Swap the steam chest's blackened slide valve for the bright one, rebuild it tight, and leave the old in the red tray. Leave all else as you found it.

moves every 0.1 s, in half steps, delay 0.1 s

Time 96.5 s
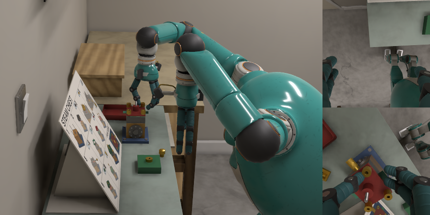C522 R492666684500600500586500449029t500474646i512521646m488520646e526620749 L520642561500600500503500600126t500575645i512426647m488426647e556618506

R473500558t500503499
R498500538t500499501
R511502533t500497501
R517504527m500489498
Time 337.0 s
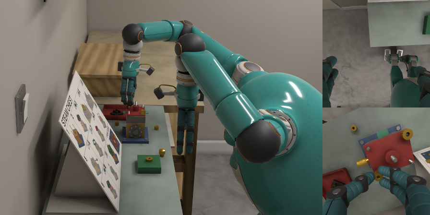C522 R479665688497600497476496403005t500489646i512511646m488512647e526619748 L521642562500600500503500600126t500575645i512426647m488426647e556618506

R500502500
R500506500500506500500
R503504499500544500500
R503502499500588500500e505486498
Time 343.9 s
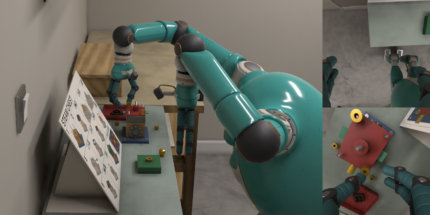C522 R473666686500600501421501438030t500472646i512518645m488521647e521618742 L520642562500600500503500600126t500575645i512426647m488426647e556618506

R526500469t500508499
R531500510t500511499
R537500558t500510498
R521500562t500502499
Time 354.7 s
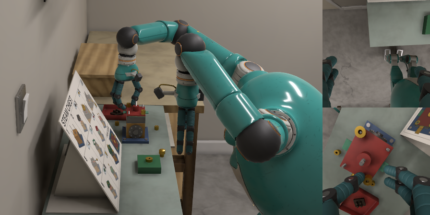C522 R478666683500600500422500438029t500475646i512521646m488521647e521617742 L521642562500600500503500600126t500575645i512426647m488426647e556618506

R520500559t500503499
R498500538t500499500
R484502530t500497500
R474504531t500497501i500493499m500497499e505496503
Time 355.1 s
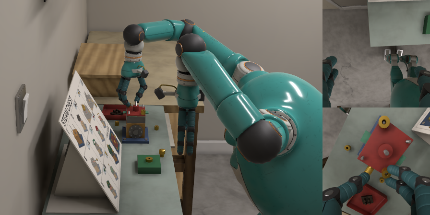C522 R481665691500600499423499437028t500480645i512528648m488522647e527618749 L521642561500600501503499600126t500575645i512426647m488426647e557618506

R471504512i500488498e491496488
R475500479500494500500i500488498e476498473
R500500459500458500500i500496499m500501500
R528502456500426500500i500501500
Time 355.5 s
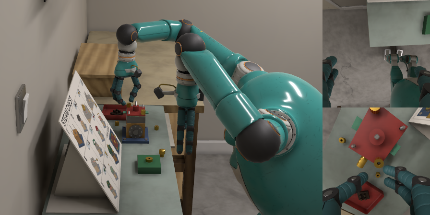C522 R476666691500600500426500433025t500477646i512519646m488521646e525618747 L521642562500600500503500600126t500575645i512426647m488426647e556618506

R528500474500444500500
R511500492500480500500
hold
Ri500501500
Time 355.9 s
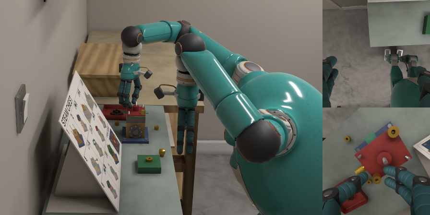C522 R480666686500600500451500413026t500477646i512520646m488521646e524618746 L521642562500600500503500600126t500575645i512426647m488426647e556618506

Rt500505499i500496500m500496500
Rt500506499m500495500
Rt500506500i500495500
Rt500504500i500495500m500495500
Rt500504500i500495500m500495500
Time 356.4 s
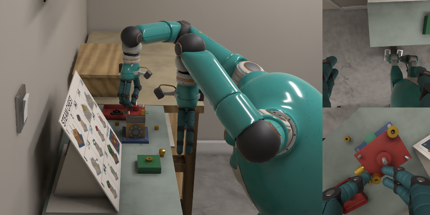C522 R480666686500600500450500413017t500483645i512517646m488517646e524618746 L521642562500600500503500600126t500575645i512426647m488426647e556618506

Rt500505500i500495500m500495500
Ri500496500m500495500
Rt500508496i500494497m500493497
Rt500517491i500488494m500486493
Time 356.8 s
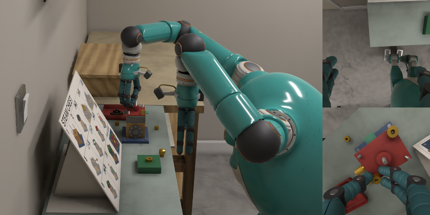C522 R480666686500600500450500413009t500486646i512511646m488514647e524618746 L521642562500600500503500600126t500575645i512426647m488426647e556618506

Rt500521488i500486493m500482491
hold
Rt500521489i500493497m500480491
R498498499500506500500t500522488i500494498m500478490
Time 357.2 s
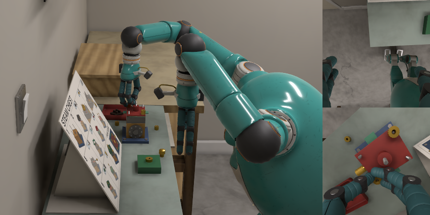C522 R480666687500600500450500413000t500489644i512499640m488514646e524618746 L521642562500600500503500600126t500575645i512426647m488426647e556618506

R496498498500540500500i500495498
R496498495500576500500t500521489e502488496
R496498495501592503500i500497498
R495500497502596501500t500519490i500498499m500479491
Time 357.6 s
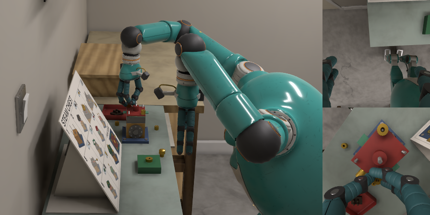C522 R480666686500600500428500431000t500490644i512497640m488514646e524617745 L521642562500600500503500600126t500575645i512426647m488426647e556618506

R494500499500596500500e501488494
R494500499500590500500t500517491i500498499m500479491
R496498500500556500500t500517492i500499500m500480492
R496500503500520500500t500516493
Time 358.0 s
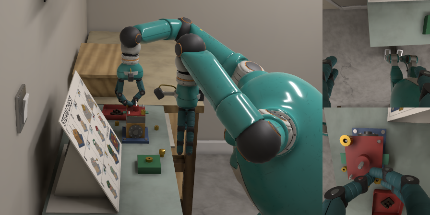C522 R479666685500600500400500494000t500490644i512498641m488514647e524615744 L521642561500600500503500600126t500575645i512426647m488426647e556618506

Rt500515493
Rt500515493
Rt500511496i500499500m500485495
Rt500504499i500499500m500495499
Rt500499500i500501500m500501500
Rt500498500i500502500m500502500
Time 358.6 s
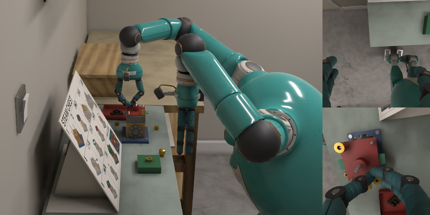C522 R479666685500600499400500503000t500489645i512498642m488515648e524615744 L521642561500600500503500600126t500575645i512426647m488426647e556618506

Rt500497499i500504500m500503499
Rt500497499i500505500m500504499
Rt500491500i500515503m500506499
Rt500490501i500516504m500504500
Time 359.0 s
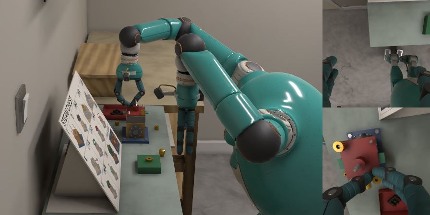C522 R478666686500600499400500503008t500485644i512502641m488518647e524615744 L521642562500600500503500600126t500575645i512426647m488426647e556618506

Rt500493501i500515504m500502500
Rt500498501
R501498498i500505501
R501490498i500503501
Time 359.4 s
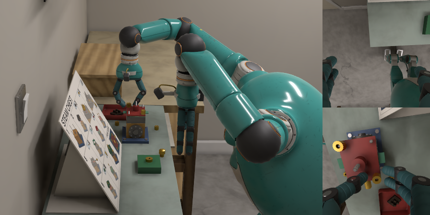C522 R478666686500600500400500503025t500477646i512519646m488521647e524615744 L521642562500600500503500600126t500575645i512426647m488426647e556618506

R500480500
R500476500
R500478500
R500488500
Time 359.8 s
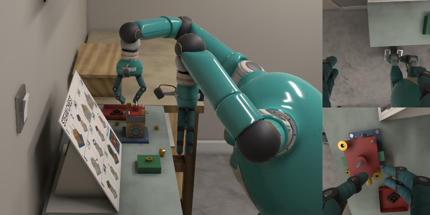C522 R479662686500600499400500503026t500478646i512521647m488521647e525614744 L521642562500600500503500600126t500575645i512426647m488426647e556618506

hold
hold
R512496511500492500500t500503499i500498499m500498499
R526492523500480500500t500508498i500495499m500495499
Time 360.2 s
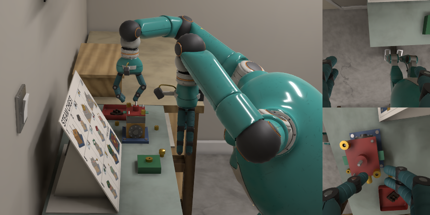C522 R479661686500600500400500502026t500478646i512521647m488521647e525613744 L521642562500600500503500600126t500575645i512426647m488426647e556618506

R543498537500464500500t500503499i500498500m500498500
R558508548500450500500t500507498i500495499m500494499e551506553
R567522552500436500500t500497501i500501501m500501501e560512557
R572534553501422498500e563520557
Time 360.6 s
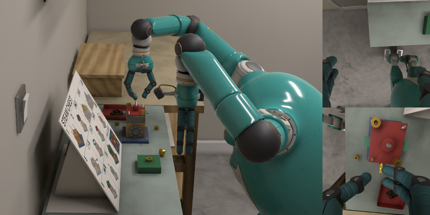C522 R489662695499600500404499471015t500484644i512517646m488517646e532614752 L521642562500600500503500600126t500575645i512426647m488426647e556618506

R565548544499414497500e557526549
R554556530499410497500e547524539
R538560509498408499500i500501500e526522523
R523560492498408499500e504518509
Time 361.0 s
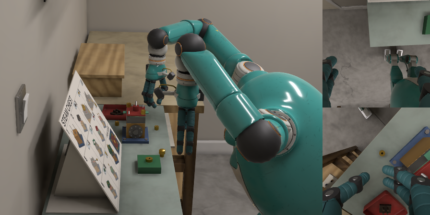C522 R503673703500600500442500419021t500480645i512518647m488519647e545619763 L521642562500600500503500600126t500575645i512426647m488426647e556618506

R509556480501416498500
R497548471500430500500
R494534474500448500500
R494520481500466500500
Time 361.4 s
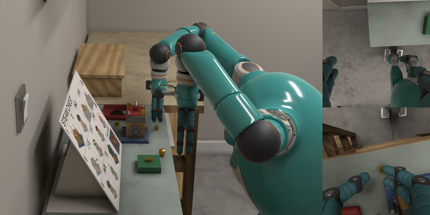C522 R504684698500600500497500400021t500480645i512519647m488519647e542623763 L521642562500600500503500600126t500575645i512426647m488426647e556618506

R498510492500484500500
hold
R500500500
hold
R500502500
R500510500
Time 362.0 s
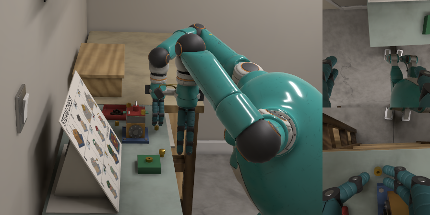C522 R503686696500600500508500400021t500480645i512519647m488519647e539624762 L521642562500600500503500600126t500575645i512426647m488426647e556618506

R500520500
R500522500
R500516500
R500508500
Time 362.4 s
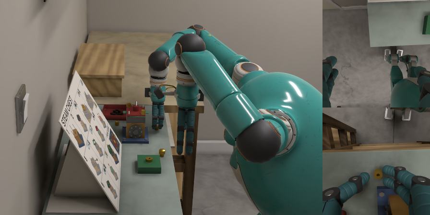C522 R503690696500600500507500400021t500480645i512519647m488519647e539626762 L521642562500600500503500600126t500575645i512426647m488426647e556618506

hold
hold
Rt500504500i500495500m500495500
Rt500505500m500494500
Ri500495500
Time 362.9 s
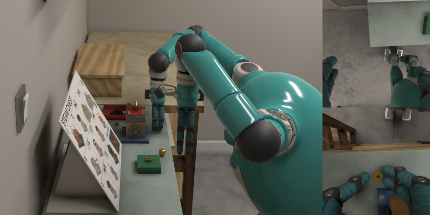C522 R503691696500600500507500400020t500481645i512518647m488518647e539626762 L521642562500600500503500600126t500575645i512426647m488426647e556618506

Rt500505500i500494500m500494500
Rt500505500i500495500m500494500
Rt500505500i500494500m500494500
Rt500501499i500499499m500498499
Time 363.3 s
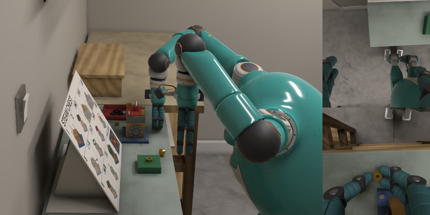C522 R503691696500600500507500400008t500486646i512512647m488512647e539626762 L521642562500600500503500600126t500575645i512426647m488426647e556618506

R500502500t500504498i500497498m500496498
Rt500507496i500494497m500494496
Rt500509496i500493497m500493497
hold
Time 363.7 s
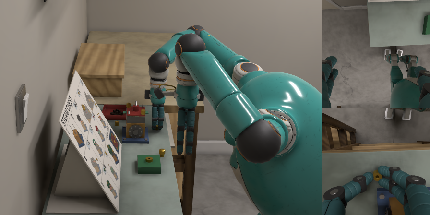C522 R503691696500600500507500400006t500487645i512511646m488510647e539626762 L521642562500600500503500600126t500575645i512426647m488426647e556618506

hold
R500498500
R499488497500496500500
R500474496500492500500
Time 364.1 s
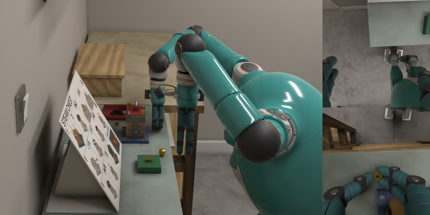C522 R503691696500600500507500400005t500488645i512510646m488510646e539626762 L521642562500600500503500600126t500575645i512426647m488426647e556618506

R499460490500482500500
R498448483500470500500e494478490
R497434476500456500500e487474482
R494422469500448500500e481472476
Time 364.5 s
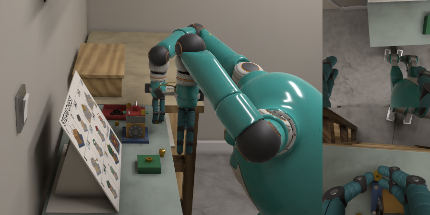C522 R503683694500600500521500402005t500488645i512510646m488510646e538623760 L521642562500600500503500600126t500575645i512426647m488426647e556618506

R487426466498442499500e473476470
R479436463498438499500e467480464
R467442460500430500500
R457442454500424500500
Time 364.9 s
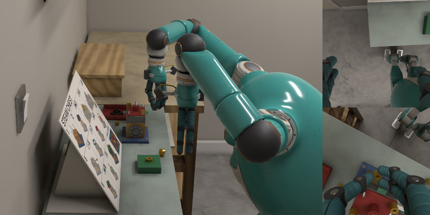C522 R501667687500600500561500420005t500488645i512510646m488510646e533618754 L521642562500600500503500600126t500575645i512426647m488426647e556618506

R448450454500424500500
R444462456500428500500
R442484460500436500500e461498449
R444504465499444502500
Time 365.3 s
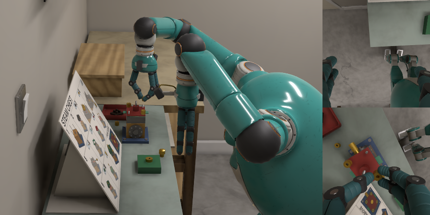C522 R490656677501600500594499465005t500488645i512510646m488510646e522616742 L521642562500600500503500600126t500575645i512426647m488426647e556618506

R453516472499456502500
R467524482499468502500
R481524490501482503500
R491522495502492501500
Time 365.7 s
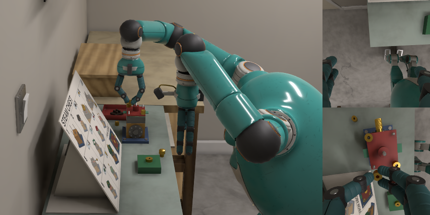C522 R480658671501600500600499499005t500488645i512510646m488510646e515619734 L520642562500600500503500600126t500575645i512426647m488426647e556618506

R498514499
R499506502499500502500
hold
R500498500
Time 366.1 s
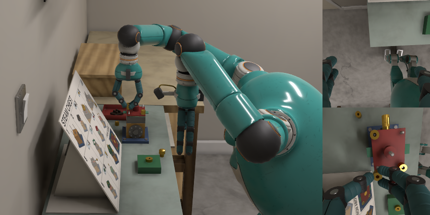C522 R479661670500600500600500503005t500488645i512510646m488510646e514620734 L521642562500600500503500600126t500575645i512426647m488426647e556618506

hold
hold
R502508505499500497500
R502516508
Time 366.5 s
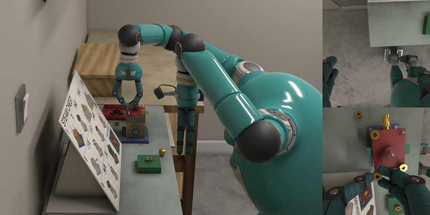C522 R479661670499600500600501503005t500488645i512510646m488510646e515620734 L521642562500600500503500600126t500575645i512426647m488426647e556618506

R502518505
R499512502
R500506500
hold
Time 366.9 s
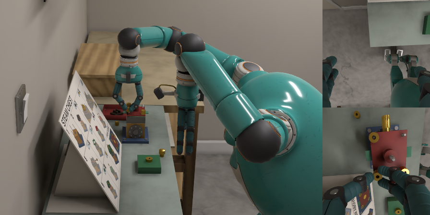C522 R479664671501600500600499503005t500488645i512510646m488510646e515622735 L521642562500600500503500600126t500575645i512426647m488426647e556618506

hold
hold
R500504500
R500506500500508500500
R499504502500546500500
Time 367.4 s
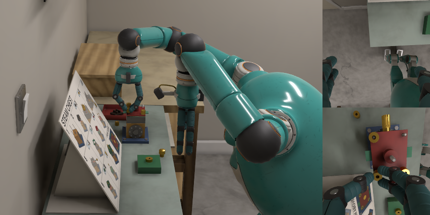C522 R479665671501600500600499503005t500488645i512510646m488510646e515622735 L521642562500600500503500600126t500575645i512426647m488426647e556618506

R501500503500588500500e506484501
R501500503500606500500
R501500503500608500500
R501500503500610500500e511482506
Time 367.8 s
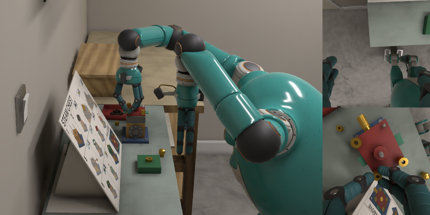C522 R479665672501600499587499450005t500488645i512510646m488510646e516620736 L521642562500600500503500600126t500575645i512426647m488426647e556618506

R501500503500610500500
R503500504502610501500
R501500503501602498500
R501500503501564498500e506488501
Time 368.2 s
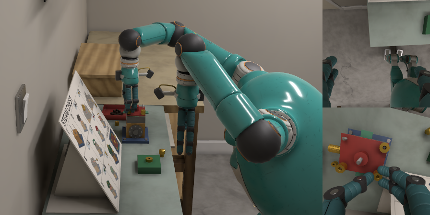C522 R479665672500600499522499402005t500488645i512510646m488510647e517617736 L521642562500600500503500600126t500575645i512426647m488426647e556618506

R501500503500522500500
hold
R499500502500500500500
hold
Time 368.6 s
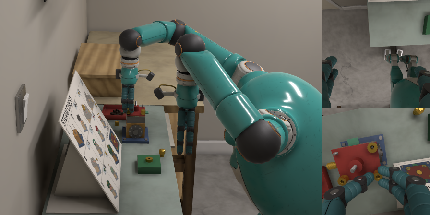C522 R479665672500600498493498400005t500488645i512511646m488510647e518616736 L521642562500600500503500600126t500575645i512426647m488426647e556618506

Rt500505498i500495498m500495498
Rt500502499i500498499m500498499
Rt500499500i500501500m500501500
Rt500498500i500502500m500502500
R500500500t500496500i500503500m500503500
R500500500t500495500i500504500m500504500
Rt500493501i500509500m500510500
Ri500509500m500510500
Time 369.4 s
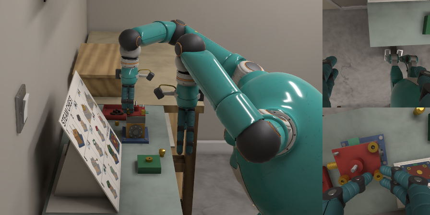C522 R479665672500600499493499400013t500484645i512514646m488514647e518616736 L521642562500600500503500600126t500575645i512426647m488426647e556618506

Rt500496500i500505500m500506500
Rt500498500m500501500
R500500500500496500500
R500500500500484500500
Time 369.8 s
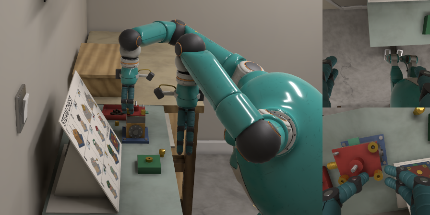C522 R479665672500600499493499400026t500479645i512522646m488522647e518616736 L521642562500600500503500600126t500575645i512426647m488426647e556618506

R501500498500468500500
R499500497502448501500
R499502497502436501500
R501502498500446500500
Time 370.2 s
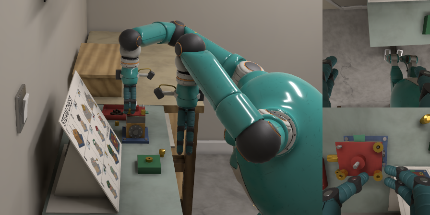C522 R479665672500600499517499402025t500479645i512522646m488521647e517617736 L521642562500600500503500600126t500575645i512426647m488426647e556618506

R501500498501464498500
R501500498501482498500
R501500498500494500500
R500500500
